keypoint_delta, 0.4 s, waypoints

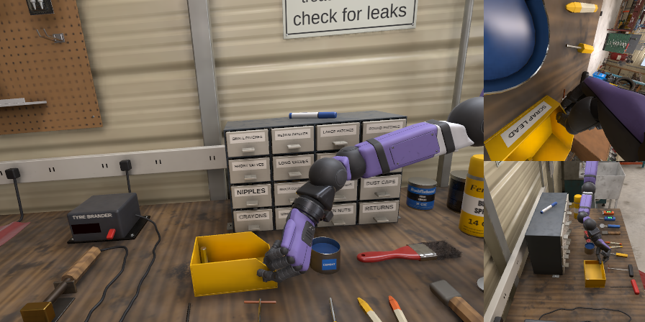R 18 359 458, -81 57 13, 9 33 -94, 0, tips 16 42 121, 23 57 122, 7 52 122, -8 28 64, -17 31 56. Camera 403, -2 27 96, 100 8 0

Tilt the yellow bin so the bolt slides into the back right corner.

R499501495503501512500500512t498527485i498487495m497486492r500500498l500500501
